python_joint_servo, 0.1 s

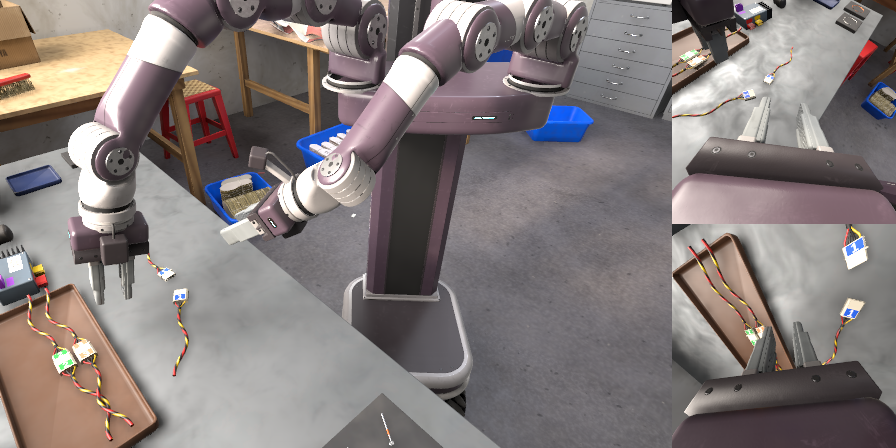R joints 38 62 10 61 -5 34 -68, 511 -550 70, 15 -18 -97, -56 80 -23, 27. L joints -45 76 2 52 77 47 63, 401 -376 115, -21 -80 -56, -96 27 -1, 38. Torso joints 733. Camera 967 -196 542, -81 -3 -59, -4 100 1
right.servo_j([0.655, 1.078, 0.172, 1.070, -0.094, 0.589, -1.194])
right.gripper.move(0.027)
left.servo_j([-0.784, 1.335, 0.031, 0.908, 1.348, 0.822, 1.103])
left.gripper.move(0.038)
torso.move(0.733)

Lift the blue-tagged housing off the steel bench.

right.servo_j([0.649, 0.993, 0.223, 1.188, -0.081, 0.610, -1.049])
left.servo_j([-0.784, 1.333, 0.032, 0.910, 1.350, 0.820, 1.101])
